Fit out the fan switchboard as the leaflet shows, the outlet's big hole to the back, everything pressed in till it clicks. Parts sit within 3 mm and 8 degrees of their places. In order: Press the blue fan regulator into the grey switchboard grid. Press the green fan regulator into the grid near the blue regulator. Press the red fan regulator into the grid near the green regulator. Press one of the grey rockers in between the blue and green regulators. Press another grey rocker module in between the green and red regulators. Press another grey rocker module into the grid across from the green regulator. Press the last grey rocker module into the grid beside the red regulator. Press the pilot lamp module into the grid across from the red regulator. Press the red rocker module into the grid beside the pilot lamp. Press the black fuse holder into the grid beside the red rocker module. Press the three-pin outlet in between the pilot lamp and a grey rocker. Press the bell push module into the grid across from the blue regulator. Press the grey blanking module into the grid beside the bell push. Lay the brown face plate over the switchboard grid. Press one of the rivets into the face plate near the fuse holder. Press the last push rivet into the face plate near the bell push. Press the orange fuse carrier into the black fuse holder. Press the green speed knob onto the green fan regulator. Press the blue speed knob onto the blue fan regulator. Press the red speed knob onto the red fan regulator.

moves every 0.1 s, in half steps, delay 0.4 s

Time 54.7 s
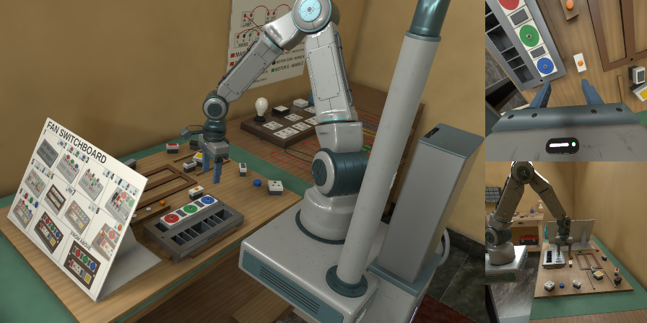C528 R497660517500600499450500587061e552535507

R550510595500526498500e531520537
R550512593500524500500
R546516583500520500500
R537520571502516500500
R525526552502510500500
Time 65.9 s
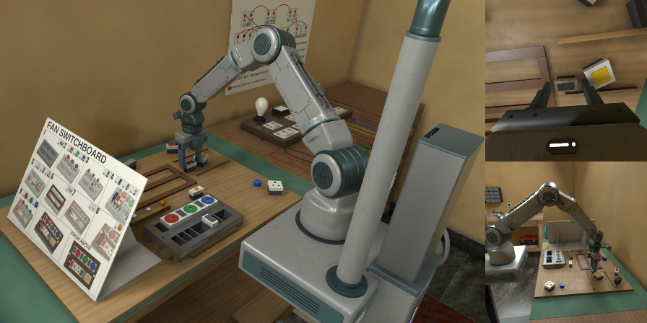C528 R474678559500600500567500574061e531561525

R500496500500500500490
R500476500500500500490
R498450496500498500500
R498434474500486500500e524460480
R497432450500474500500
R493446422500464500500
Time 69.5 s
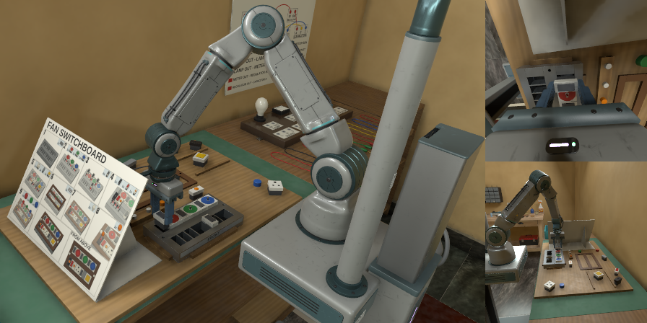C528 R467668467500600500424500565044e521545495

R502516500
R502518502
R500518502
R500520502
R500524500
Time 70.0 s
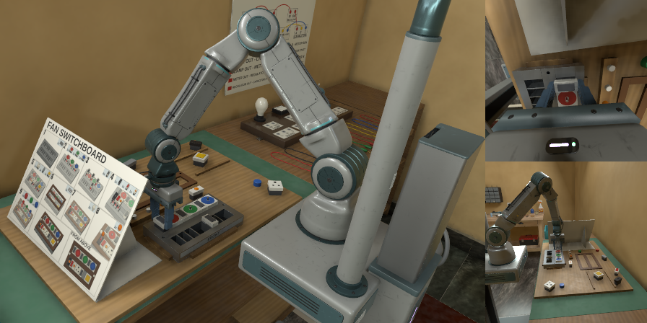C528 R467673467499600500424500565044e518547495

R502518500
R502514502
R502506502
R502496502
R502494502
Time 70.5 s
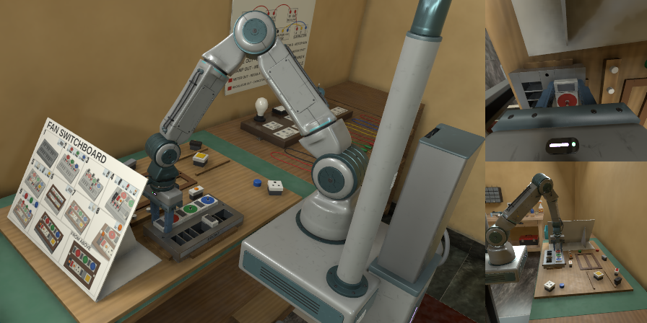C528 R467675467499600500424500565044e516549494

hold
hold
R502496500500500498513
hold
R500496500
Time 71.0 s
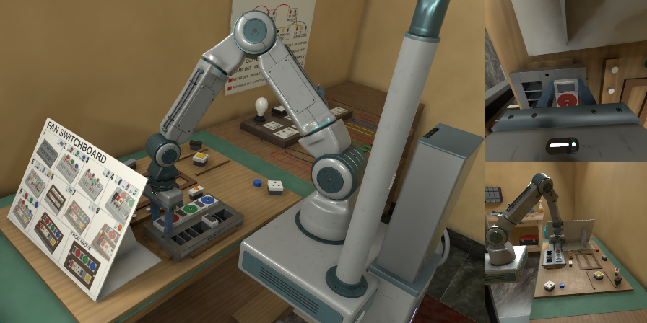C528 R467675467499600499424500565044e517549494

hold
R500488500500502500500
R502464502500506500500
R506448516500518500500
R513450540500534500500e548468509
R519460554500546500504e548470511
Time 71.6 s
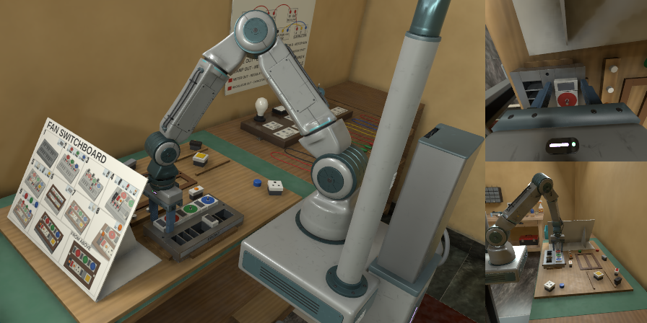C528 R467674467500600500424500565057e517548495

R521474560500550500500
R519484556500552500500
R519490554500552498500
R519492552500550498500
R519494552500550500500
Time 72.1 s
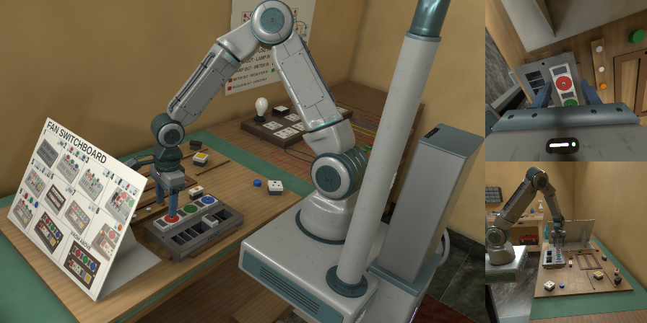C528 R469663475500600500442500581061e527541496

R517498550500552500500
R517498550500552500500
R517500552500550498500
R519502552502550498500
R519506552502550500500
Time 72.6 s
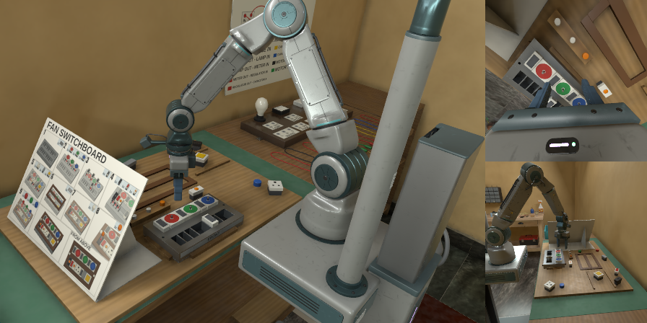C528 R475660489500600499486500599061e534537496

R519508554500550500500
R521510558500550500500
R523516562500550500500
R519524554500542500500
R513532538500528500500
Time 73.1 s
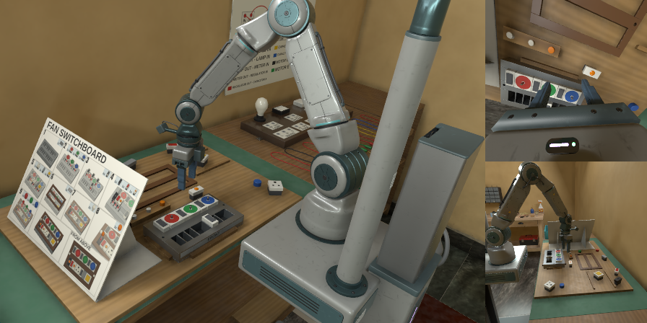C528 R479661503500600500533500594061e537536497

R508528522500514500500
hold
hold
R500498500502500500500
hold
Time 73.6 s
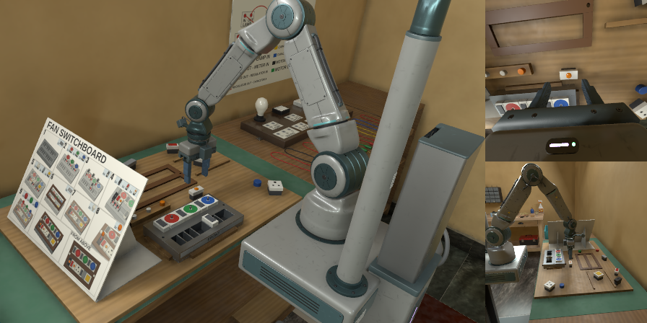C528 R484666517500600499568501573061e536538501

hold
R500518500e494512514
R500536498500498500500
R500540500
R500534498
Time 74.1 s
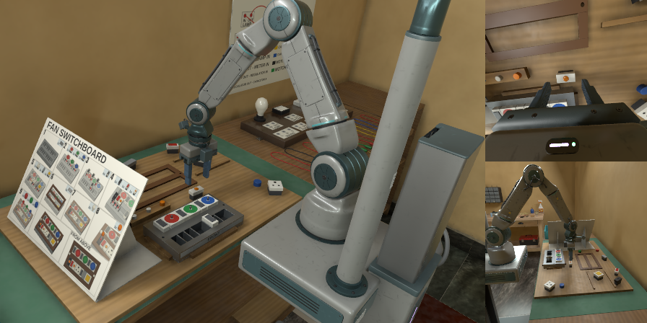C528 R485668519500600500569500572061e535539502

R500526500
R500518500
R500512500
R500506500500500500460
R500502500500500500460
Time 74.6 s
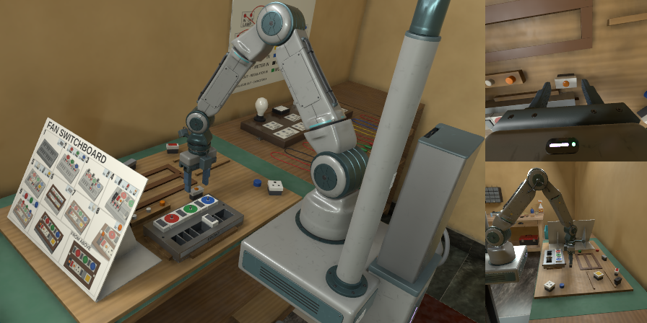C528 R485675518500600500569500573061e531543505

R500500500500500500460
R500500500500500500490
R500496500500500500490
R500474500500500500490
R500450498500496500500
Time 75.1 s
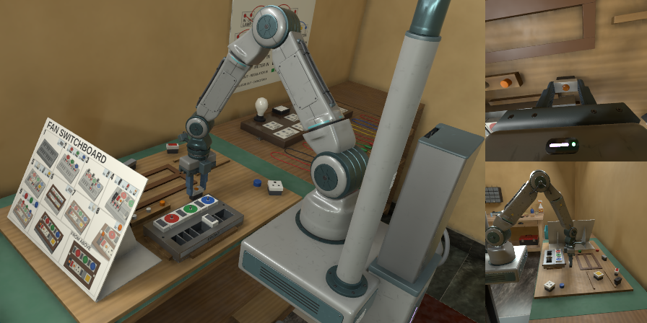C528 R484678518500600500569500573044e530545506

R502434482500480500500
R503430466500464500500
R503444450500454500500
R503462442498448500500
R503476440498446498500
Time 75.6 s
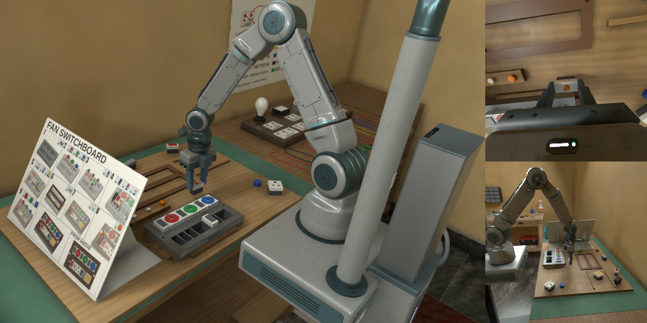C528 R484671518500600500567500575044e533542504

R503482442500448500500
R503488442500448500500
R503492442500448500500
R503494444498448500500
R503494444498448500500
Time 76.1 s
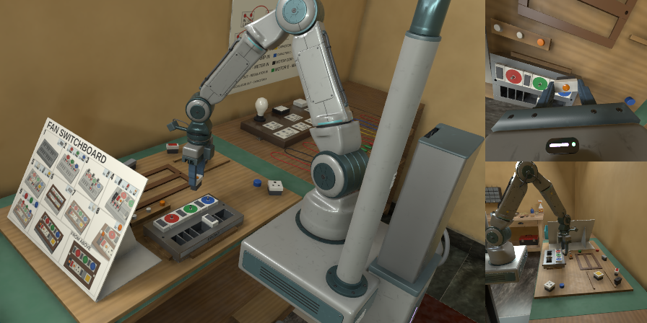C528 R485659504500600500527500596044e541534497

R503498444500448500500
R503502442500448500500
R503504438500448500500
R503506436498448500500
R503512432498450500500e480508500
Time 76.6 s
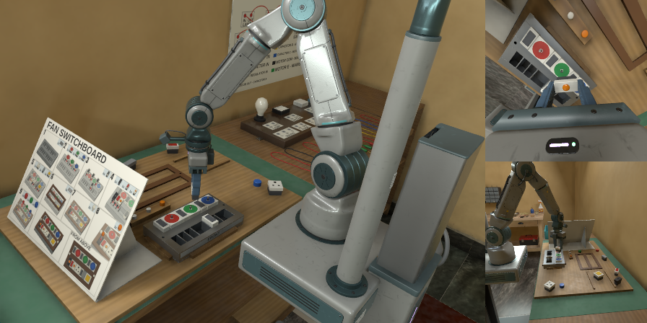C528 R486657488500600500478500598044e543532493

R503520432500454500500e472512497
R503528448500464500500
R503530464498478500500
R502520484498490502500
hold
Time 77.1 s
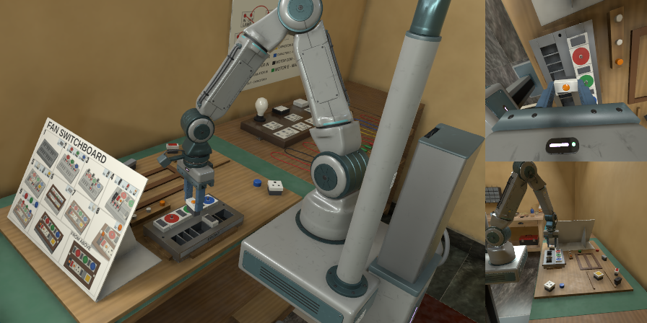C528 R487660471500600500435500576044e540532491

hold
hold
hold
hold
R500508500
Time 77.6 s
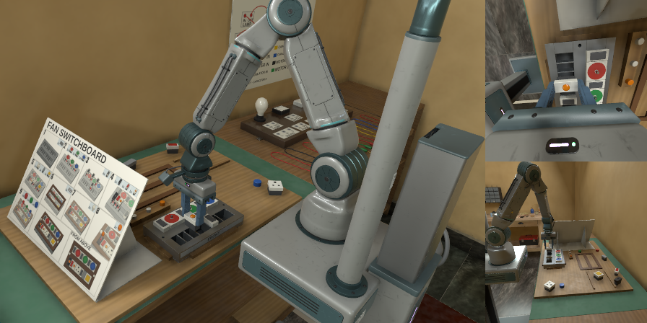C528 R488665464500600499425500566044e533535490

R498518500
R498522500
R500518500
R502514500502498500500
R500514500
R500514500
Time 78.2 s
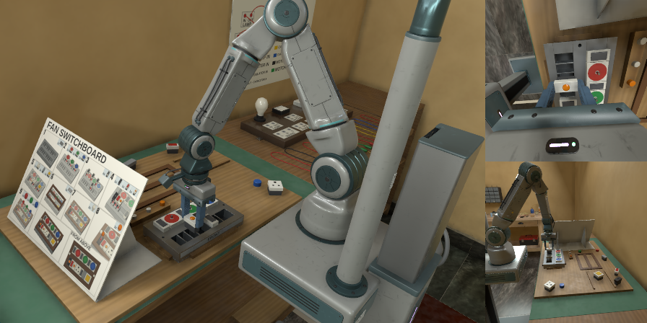C528 R488667465500600499425500566044e532536490

R500514500
R500516502
R500516502
R500518502
R500518502
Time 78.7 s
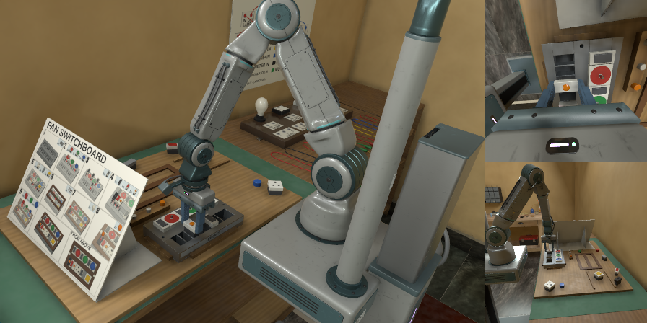C528 R488671464500600500424500565044e528538489

R500520500
R500522500
R502516502
R502514502
R502506502
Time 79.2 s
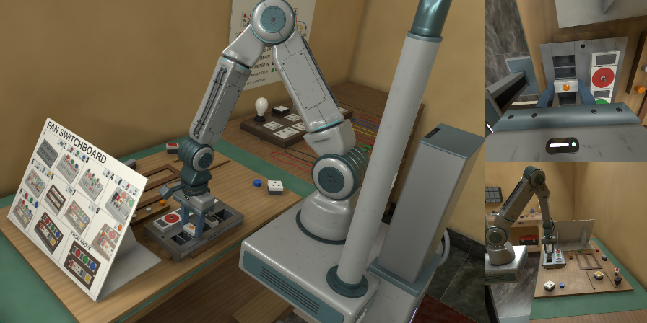C528 R488674464499600500424499565044e525540489

R502496502
hold
hold
hold
R502496502500500498513
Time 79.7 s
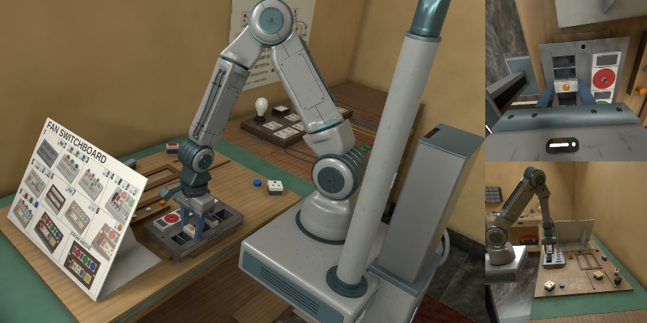C528 R487675464499600500424499565044e524540489

hold
R500496500
hold
R500496500
R500476504500502500500
R496456512500508500500
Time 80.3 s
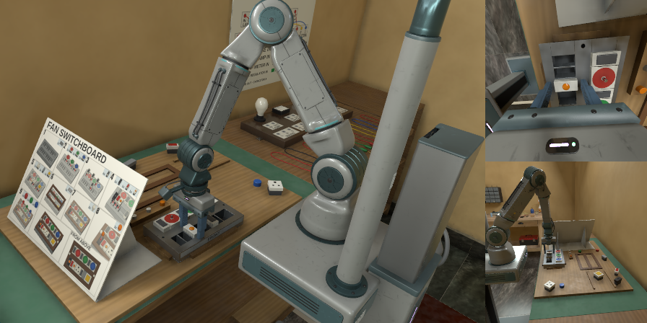C528 R488674465500600500424500565057e525540489

R487452544500518500500
R479462576500528500504
R474474598500538500500
R474480604500544500500
R474486604500548500500
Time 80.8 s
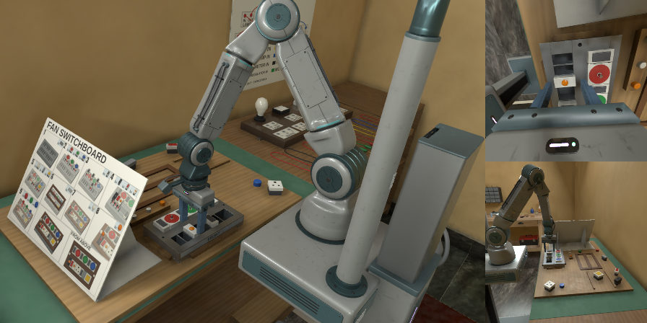C528 R487671465500600500425500566057e529537490

R474490604500550500500
R474494598500552500500e503516534
R474494594502552500500e499516532
R476496592502552500500
R476496590502552500500
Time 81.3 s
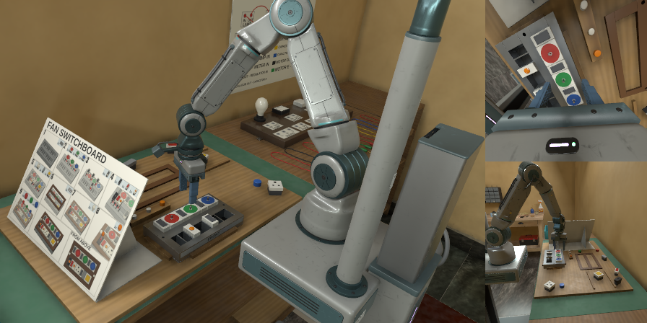C528 R481662490500600500454500589061e537537499

R476498588500552500500
R476498588500552500500
R478500588500552500500
R478500586502550500500
R478502586502550500500
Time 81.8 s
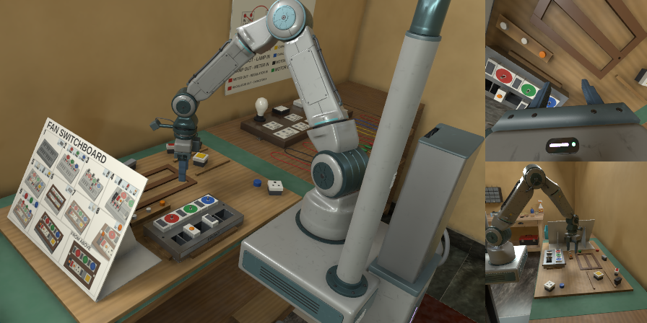C528 R474660516500600500502500600061e537541507

R476502588502552500500
R476504592500552500500
R476504594500550500500
R474506598502550500500
R472508602502552500500
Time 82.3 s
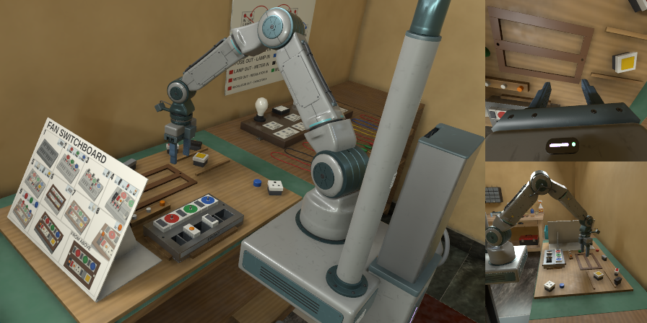C528 R468660539500600500548500588061e533548514

R472512604502548500500
R474514604500544500500
R476516594500536500500
R478518582502528502500
R483522560502518502500
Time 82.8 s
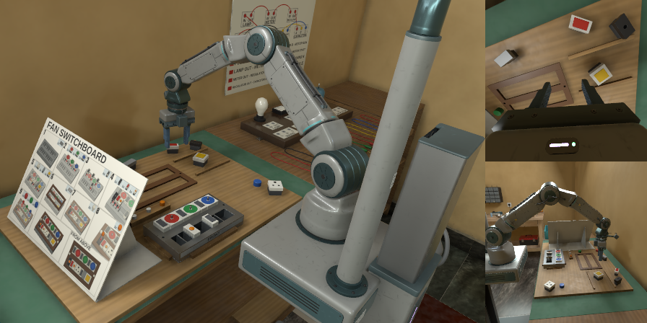C528 R461661565500600500584500555061e525562522

R489522540502510500500
R496516522
hold
hold
hold
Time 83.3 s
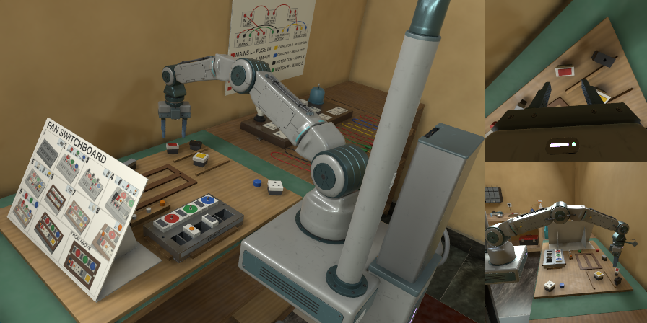C528 R454666588500600499596500527061e517586530

R498516496500498500500
R496532494500496500500
R498538494500496500500
R500532498
R502524500
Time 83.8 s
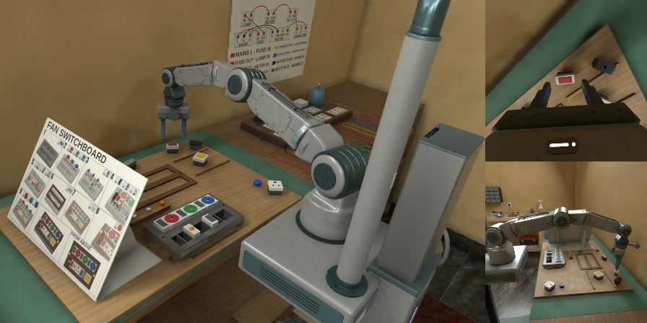C528 R454668590500600500597500525061e516592531

R500518500
R498512500
R500506500500500500460
R500502500500500500460
R500500500500500500460
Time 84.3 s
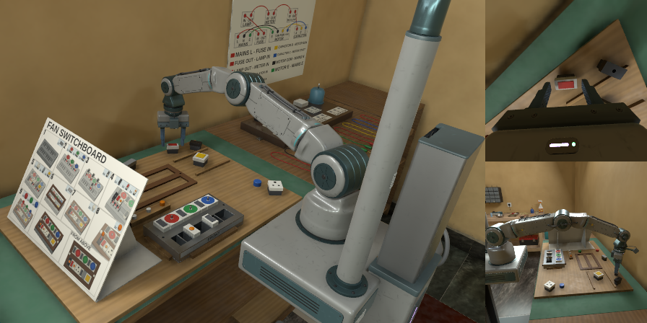C528 R454676590500600500596500527061e515595531

R500500500500500500490
R500496500500500500490
R500474500500500500490
R502450494500498500500
R509436470500488502500e522420490
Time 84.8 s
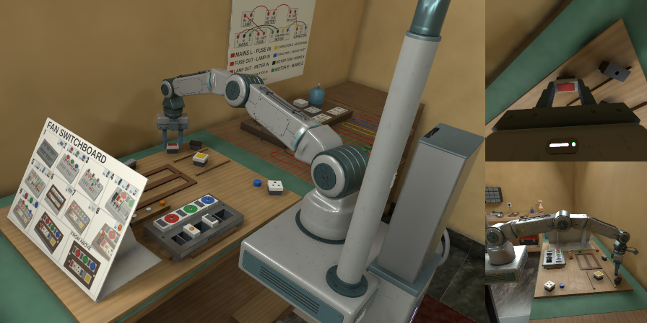C528 R453678590500600500596500527044e515596531

R513436440500476500500e532394483
R520448414500466500500e535386471
R524466398498458500500
R526478392498454500500
R524482392498450500500
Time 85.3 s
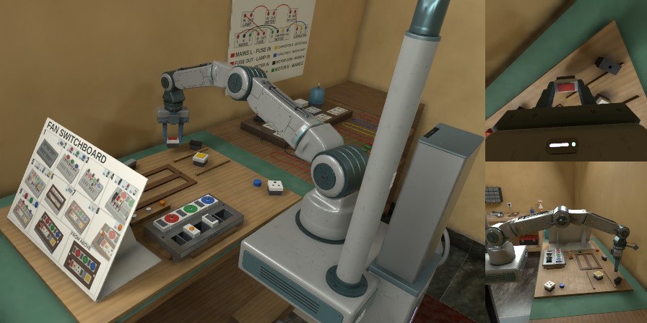C528 R454669587500600500595500531044e517587530

R524486394500448498500
R524488396500448498500
R522490400498448500500
R522492404498446500500
R522494406498446500500
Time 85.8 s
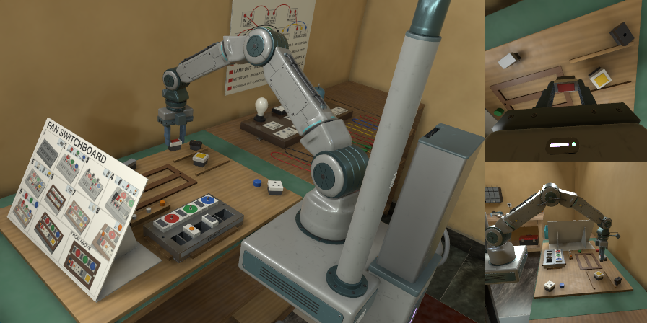C528 R460660561499600500576500565044e527560521

R522496406498448500500
R522496408500448500500
R520498408500448500500e516476476
R520498406500448498500e514480478
R522500406498448498500e510480476
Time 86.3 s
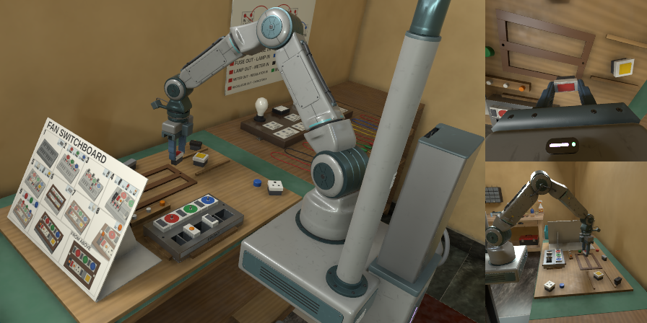C528 R466658537500600500540500592044e533546511

R522500404498448500500e509480472
R524502400500448500500e505482472
R524504396500448500500e501484470
R524506392498448500500
R524508392498452500500
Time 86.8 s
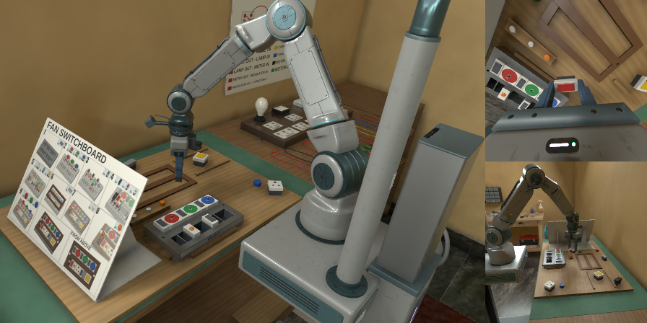C528 R472657509500600500487500599044e537540504

R526510394500456500500
R524512402500464500500
R520516416498472500500
R513522438498482500500
R511524458500490500500
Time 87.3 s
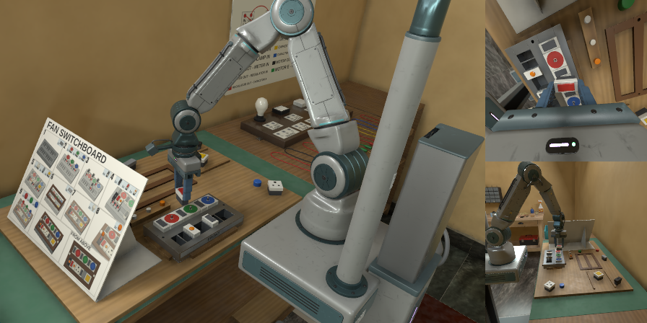C528 R479659481500600500442500582044e537536495

R504514478500496500500
R502504494
hold
hold
R500510500
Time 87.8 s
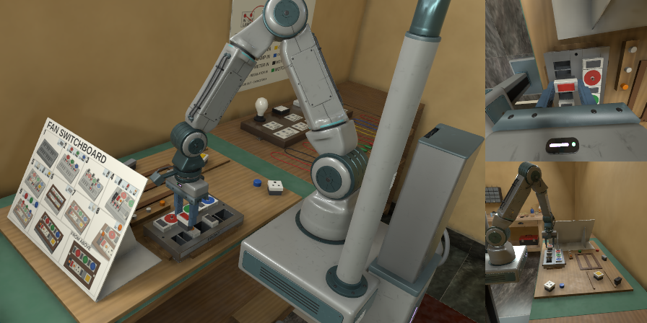C528 R484664461500600500425500566044e530536488

R500518500
R500520500
R500516498
R502514500
R502514500
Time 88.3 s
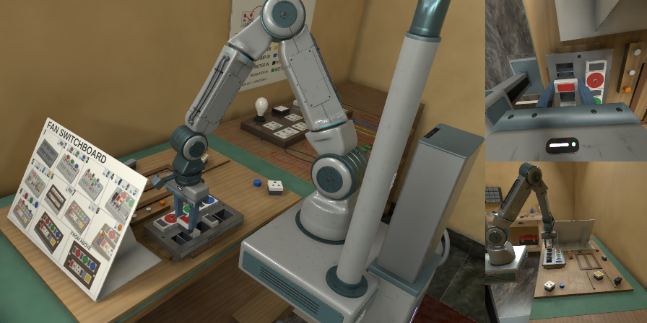C528 R484665460500600500425500566044e529536488

R500514500
R500514500
R500516500
R500516502
R500518502
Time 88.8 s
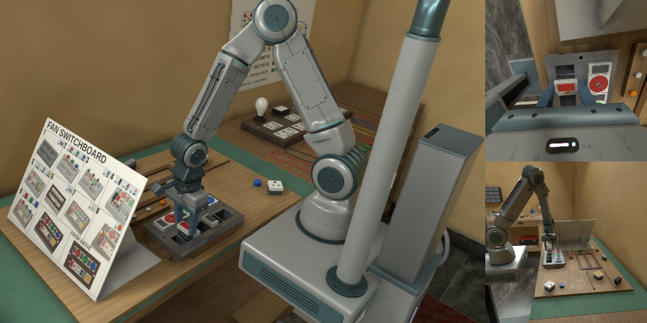C528 R484670460500600500424500566044e525539487

R500518502
R500520502
R500522502
R500516502
hold
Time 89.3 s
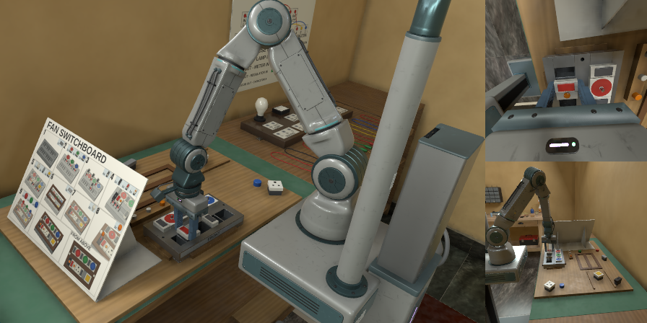C528 R484674460500600500425500566044e522540487

R500506502
R500498502
R502496502
hold
hold
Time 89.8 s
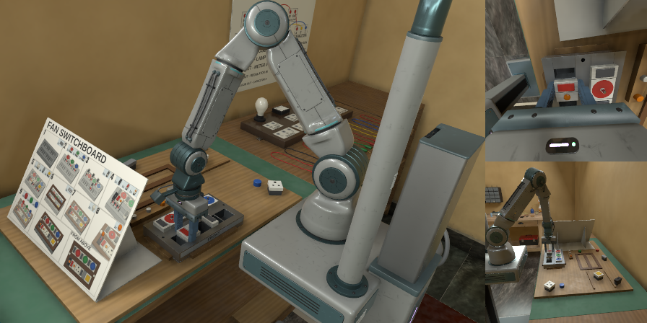C528 R484675460500600500424499566044e521541486

hold
R500496502500500498513
hold
R500498500500500500500
hold
R500486502
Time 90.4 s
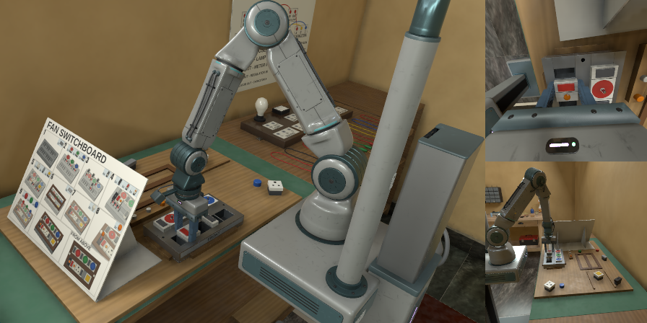C528 R484675460500600500424500565044e522541486

R500464506
R499452528500498500500
R497458562500494500500
R492468590500492500504e549494557
R492478604500492500500e545502561
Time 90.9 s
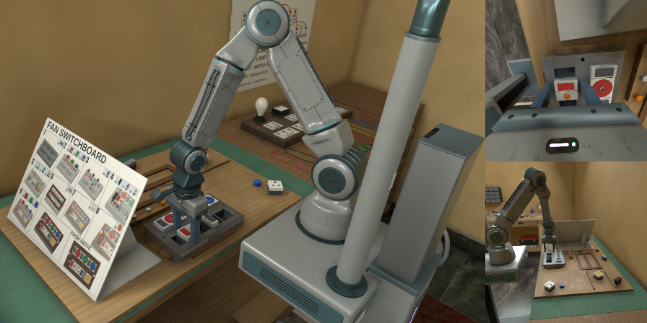C528 R484673460500600500424500565057e523540487

R492484608500490500500e539506557
R494488608500488500500
R494492608500488500500
R492494610500488500500
R492494610500488500500
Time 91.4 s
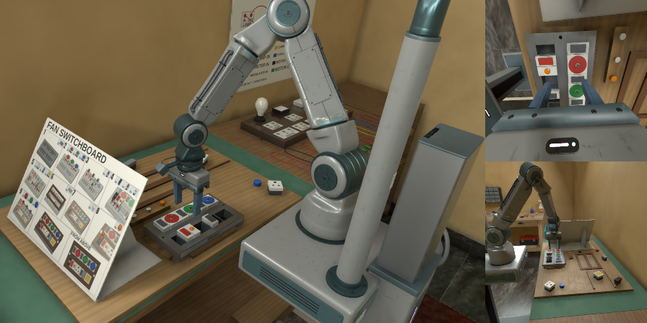C528 R483663478500600500421500562061e535537498

R494494608500488502500
R494496608502486502500
R492498610502486500500
R492500610502486500500
R492502610500486500500
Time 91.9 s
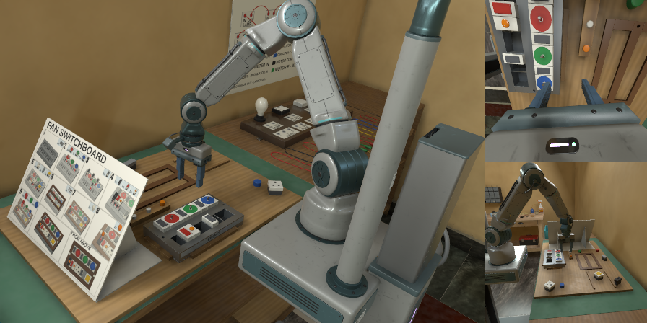C528 R481661505500600500415501553061e544542512

R494500608500486500500
R492502608502486500500
R492504610502488502500
R494506610502488502500e505554544
R494506610502488500500
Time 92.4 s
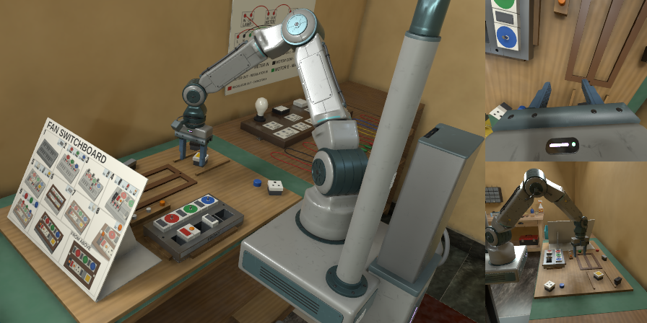C528 R479660537500600499408500540061e549550525

R492506608500488500500
R492510606500490500500
R492512608502490500500
R492514602502490500500
R494516590502494500500
